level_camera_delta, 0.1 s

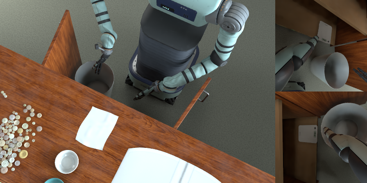R -96 1562 700, 12 26 -96, -43 88 19, 22, tips 47 87 62, 22 118 84, 3 126 89. L 95 1563 630, -79 22 57, 24 -75 62, 25, tips 47 -87 63, 22 -121 81, 3 -129 85. Camera 2067, 6 93 35, 100 -6 0

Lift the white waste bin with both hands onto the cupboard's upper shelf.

R500503500500500500501t500500500i501502497m500503496 L500503500500500500499t500500500i500500500m500501501
